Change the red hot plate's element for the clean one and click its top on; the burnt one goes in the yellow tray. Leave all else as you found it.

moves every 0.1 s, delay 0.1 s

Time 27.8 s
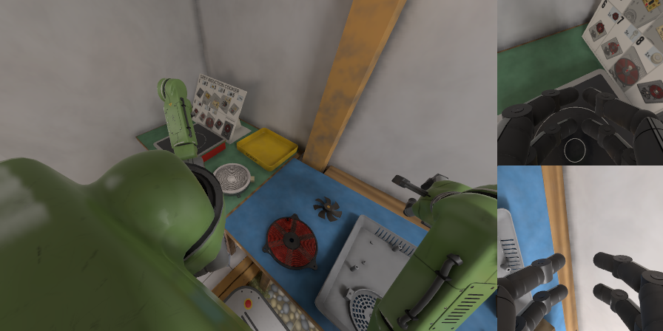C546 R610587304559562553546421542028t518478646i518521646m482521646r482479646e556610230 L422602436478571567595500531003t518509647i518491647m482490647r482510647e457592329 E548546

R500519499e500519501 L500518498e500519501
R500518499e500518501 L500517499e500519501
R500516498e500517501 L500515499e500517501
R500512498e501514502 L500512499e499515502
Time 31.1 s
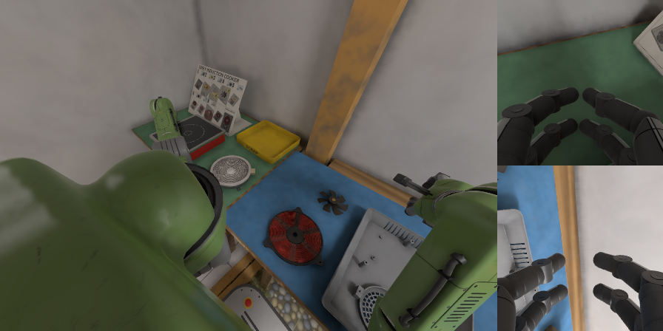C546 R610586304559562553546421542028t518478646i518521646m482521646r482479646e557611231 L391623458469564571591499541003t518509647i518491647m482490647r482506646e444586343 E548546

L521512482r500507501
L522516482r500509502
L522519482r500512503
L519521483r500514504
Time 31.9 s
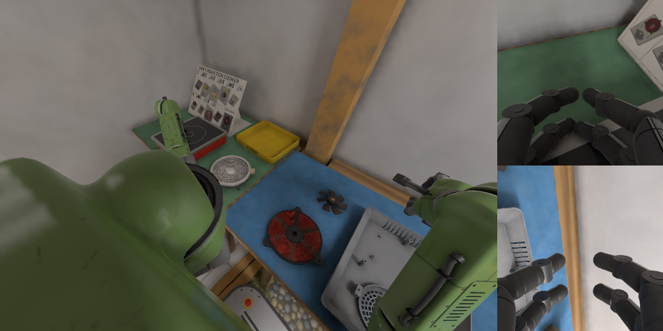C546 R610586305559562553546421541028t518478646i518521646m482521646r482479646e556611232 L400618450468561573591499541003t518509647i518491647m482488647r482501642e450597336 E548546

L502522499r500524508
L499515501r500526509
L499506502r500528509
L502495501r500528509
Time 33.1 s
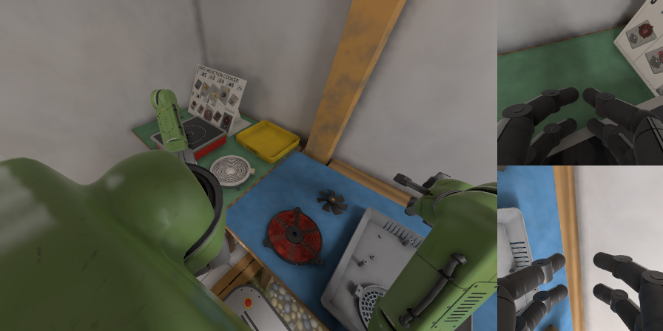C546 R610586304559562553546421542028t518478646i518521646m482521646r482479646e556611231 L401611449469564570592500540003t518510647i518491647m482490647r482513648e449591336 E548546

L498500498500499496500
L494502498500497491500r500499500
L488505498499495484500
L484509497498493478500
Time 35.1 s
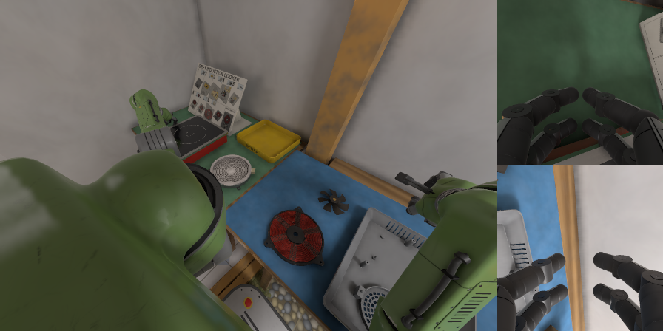C546 R611585304559562553545421542028t518478646i518521646m482521646r482479646e557610231 L394624448495579561577464553003t518510647i518491647m482490647r482510647e437577342 E548546

L512506490497500497500
L511507491497500497500m500501499
L510506491497500497500
L510506492r500501500
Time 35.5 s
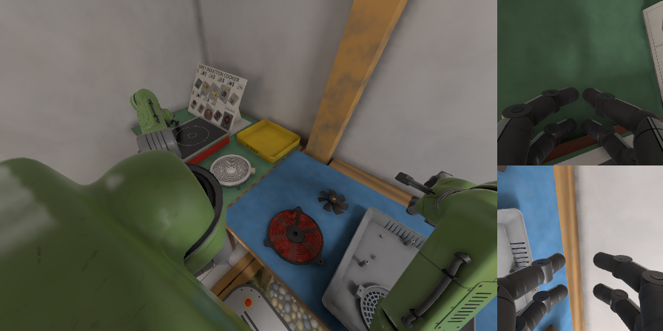C546 R610585304559562553546421542028t518478646i518521646m482521646r482479646e557610231 L397625445498582558575463555003t518510647i518491647m482490647r482509647e437577341 E548546

L508506493499500499500
L507506495
L505506496499501500500
hold
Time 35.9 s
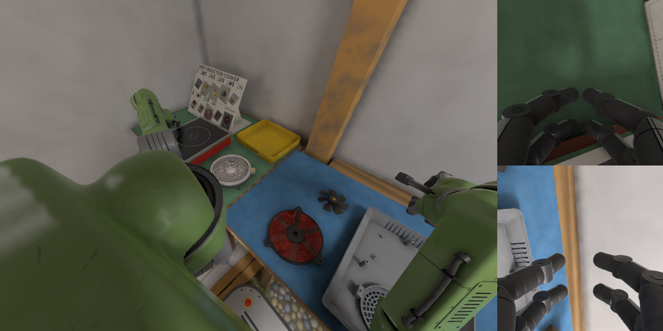C546 R610585304559562553546421542028t518478646i518521646m482521646r482479646e557610231 L399625443499583556574463556003t518510647i518491647m482490646r482509646e438577341 E548546

hold
L503505497500500500500
Lm500500501
hold
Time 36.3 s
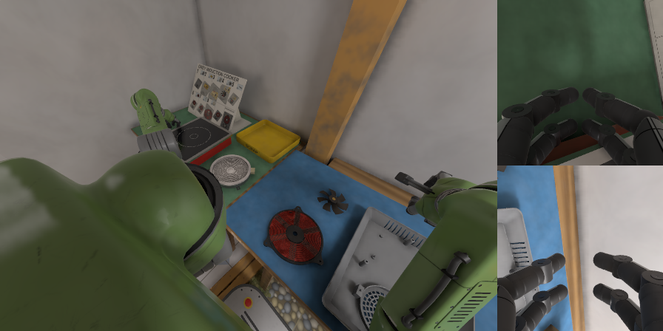C546 R610585304559562553546421542028t518478646i518521646m482521646r482479646e556610231 L399625443500583556574462556003t518510647i518491647m482490646r482510646e438577341 E548546

Lr500501501
hold
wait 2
L498501502
L494496505r500499499e495493506
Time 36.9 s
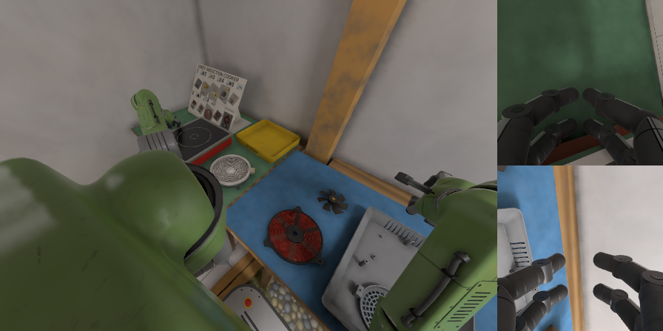C546 R610585304559562553546421542028t518478646i518521646m482521646r482479646e556610231 L400626443500583556574462556003t518510647i518491647m482490647r482511647e438577341 E548546

L494483505
R500499498 L497472501
L505466496501501502500
L513466491501503505500
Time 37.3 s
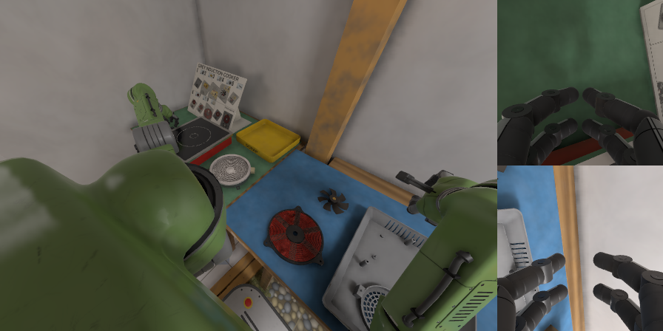C546 R610584304558562553546421542028t518478646i518521646m482521646r482479646e557609231 L398620445500583555574463556003t518510647i518491647m482490647r482510646e436571342 E548546

L527472485501507510500
L538478479501511515500
L545483476501512517500
L546483476501512518500
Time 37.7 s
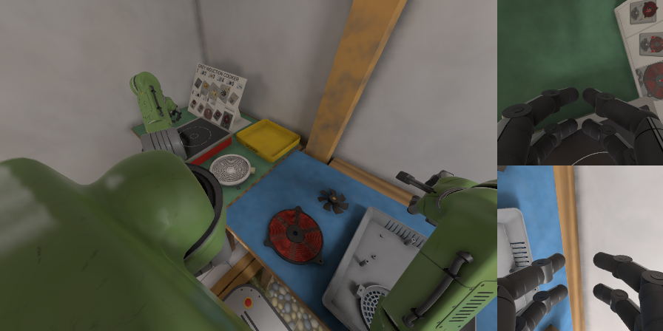C546 R610584304559562553546421542028t518478646i518521646m482521646r482479646e557609231 L408608439494582557584473548003t518510647i518491647m482490647r482510646e445575336 E548546

L542486477500511517500
L537488480500510515500
L527491485500508510500
L517494491500506506500
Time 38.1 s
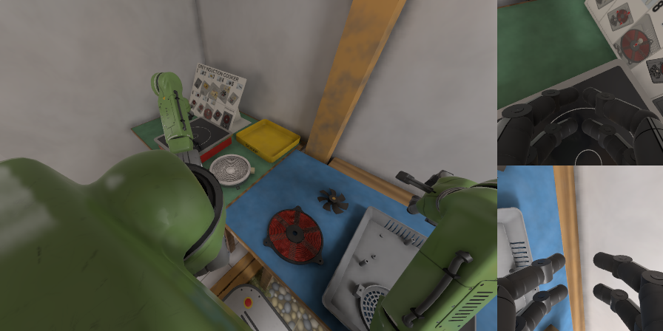C546 R610584304559562553546421542028t518478646i518521646m482521646r482479646e556609232 L425601431483578561594494533003t518510647i518491647m482490647r482510646e458585326 E548546

L507497495500503503500
hold
hold
hold
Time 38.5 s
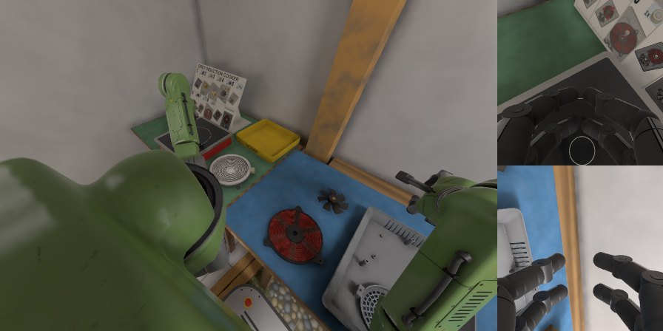C546 R610584304559562553546421542028t518478646i518521646m482521646r482479646e556609231 L429600428482576562596500528003t518510647i518491647m482490647r482510646e461587323 E548546

R500498498 L501497499
R500493498e500494500 L501493499e500493501
R500487499e500487500 L500486499e500487501
R500480499e500481501 L499480498e500481501
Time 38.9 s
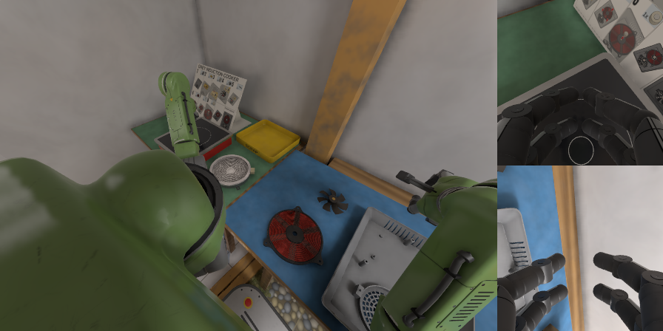C546 R610583304559562553546421542028t518478646i518521646m482521646r482479646e556610231 L430600428482576562596500528003t518510647i518491647m482490647r482510646e461587323 E548546

R500476498e501477502 L499475498e500477502
R500472498e501474502 L500472498e500475502
R500474498e500475501 L500473498e500475502
R500477499e500477500 L500476499e500477501
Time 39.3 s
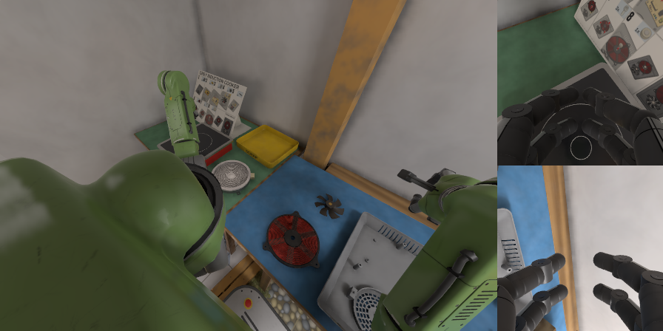C546 R610582304559562553546421541028t518478646i518521646m482521646r482479646e556609232 L429599428482576562596500528003t518510647i518491647m482490647r482510646e461587324 E548546

R500477499e500478501 L500477499e500477501
R500478499e500478501 L500477498e500477501
R500477498e500478500 L500476498e500477501
R500477498e500477500 L500476498e500477501
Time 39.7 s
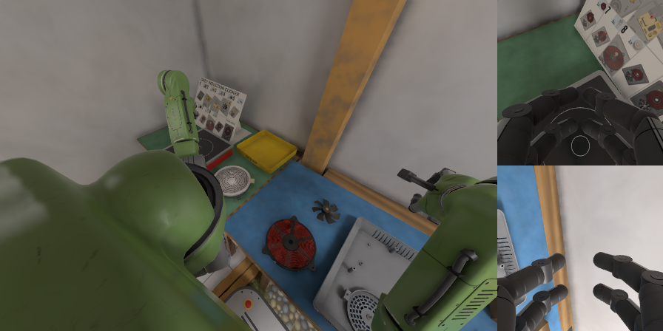C546 R610583304558562553546421542028t518478646i518521646m482521646r482479646e556609232 L429598428482576562596500528003t518510647i518491647m482490647r482510646e460587324 E548546

R500477498e500477500 L500476499e500477501
R500478498e500478500 L500477499e500478501
R500478498e500479501 L500478498e500479501
R500480499e500480501 L500480498e500480501
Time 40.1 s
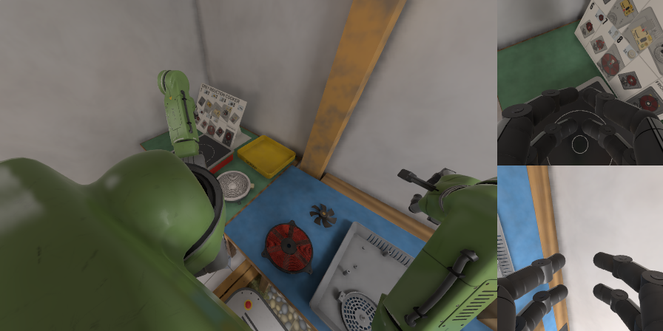C546 R610582304558562553546421542028t518478646i518521646m482521646r482479646e556609232 L429598428482576562596500528003t518510647i518491647m482490647r482510646e460587324 E548546

R500484499e499483499 L500484498e500483500
R500490498e499489498 L500490498e501488500
hold
hold
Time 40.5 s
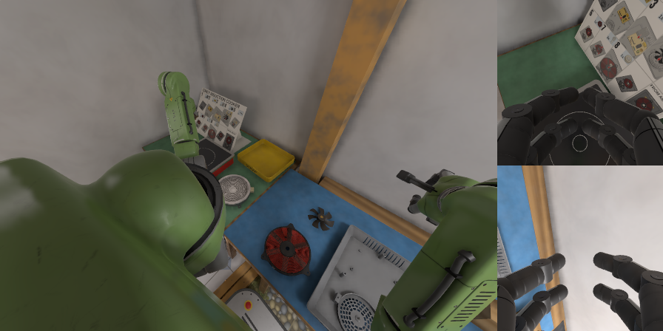C546 R610583304559562553546421542028t518478646i518521646m482521646r482479646e556609231 L429600428482577562596500528003t518510647i518491647m482490647r482510646e461587323 E548546

hold
L500498499
hold
E494500
E475500
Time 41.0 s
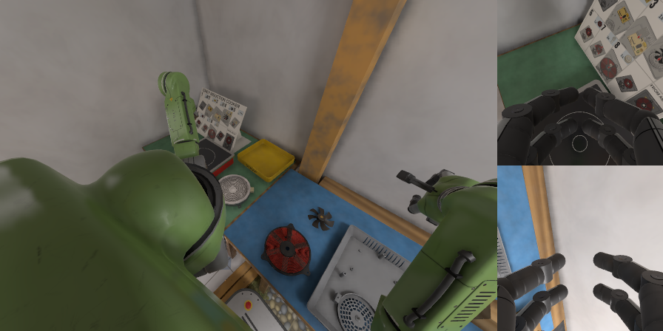C546 R610583304559562553546421542028t518478646i518521646m482521646r482479646e556608231 L429600428482576562596500528003t518510647i518491647m482490647r482510646e461586323 E548546

E445500
E411500
E382500
E361500
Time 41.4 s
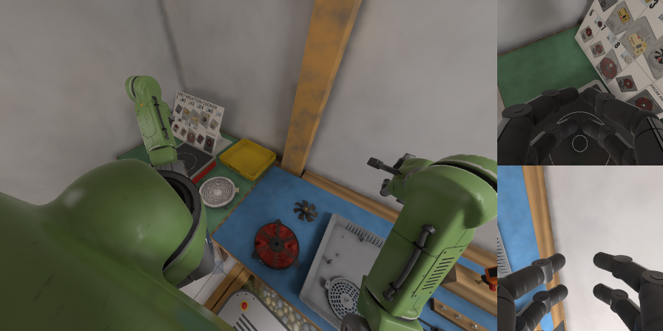C546 R595583323548562562537421549028t518478646i518521646m482521646r482479646e555608242 L394600412471576558589500545003t518510647i518491647m482490647r482510646e444586315 E537546

E352500
E354500
E370501
E396501
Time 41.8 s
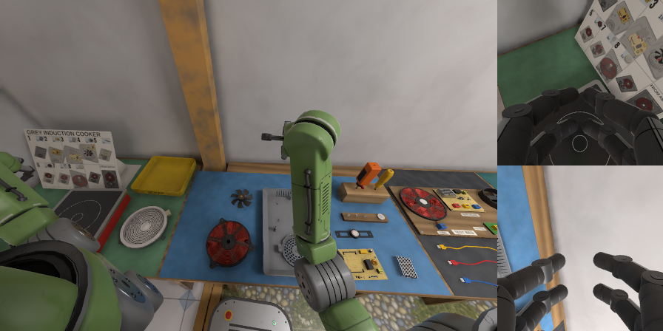C546 R524583360504562579503421562028t518478646i518521646m482521646r482479646e538608271 L309600320443576531548500588003t518510647i518491647m482490647r482510646e405586268 E502546

R501500499 E431500
hold
hold
hold
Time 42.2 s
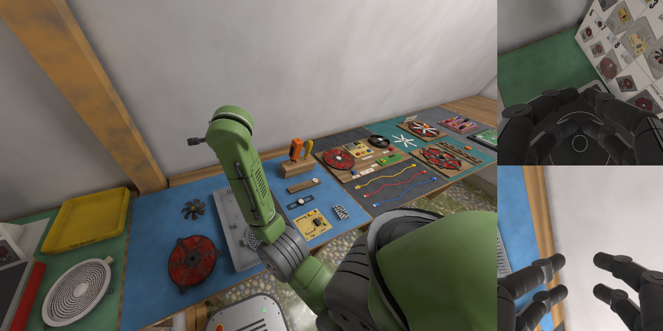C546 R476583360476562575481421559028t518478646i518521646m482521646r482479646e520608281 L289599245436576509513500599003t518510647i518491647m482490647r482510646e398586231 E481546

hold
hold
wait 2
B499499503
B497498511
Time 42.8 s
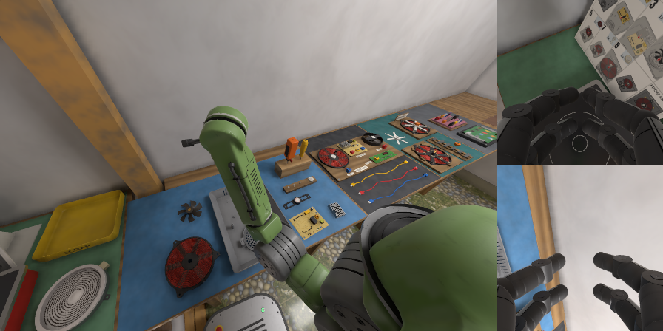C546 R473583360474562574480421558028t518478646i518521646m482521646r482479646e519608282 L289600242436576508511500599003t518510647i518491647m482490647r482510646e398586230 E480546

B494496523
L502498498500500500500 B491493535
R502498497 B488491546
B485489555
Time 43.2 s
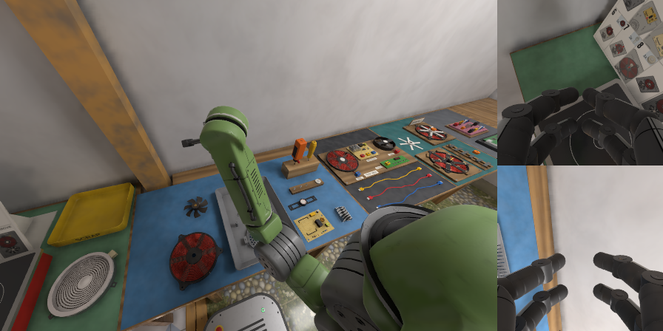C546 R474583359474562574479421558028t518478646i518521646m482521646r482479646e520608281 L289600241436577507511500599003t518510647i518491647m482490647r482510646e398586231 E480546

B483488563
B481486570
B480485575
B480484578
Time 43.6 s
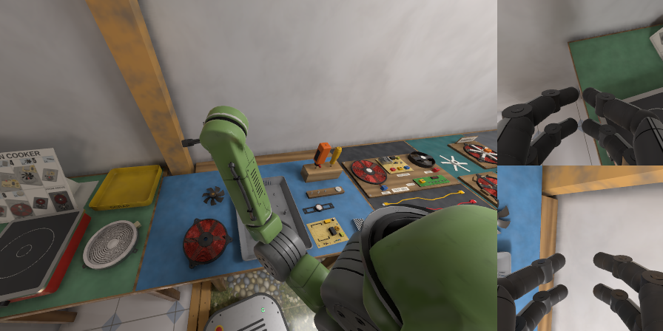C546 R474583360474562574479421558028t518478646i518521646m482521646r482479646e520608282 L289600242436577507511500599003t518510647i518491647m482490647r482510646e397586233 E480546

B480484579
B480483579
B480484577
B481485573
